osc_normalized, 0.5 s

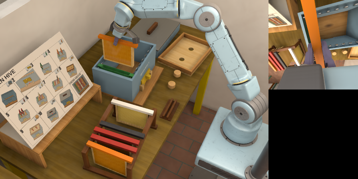R 697 13 319, 29 3 -96, 10 -100 0, 20. Camera 94 917 1125, 34 -61 -72, -87 -49 0

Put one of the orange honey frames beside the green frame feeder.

[0.041, -0.049, -0.003, -0.005, -0.015, -0.009, 0.61]
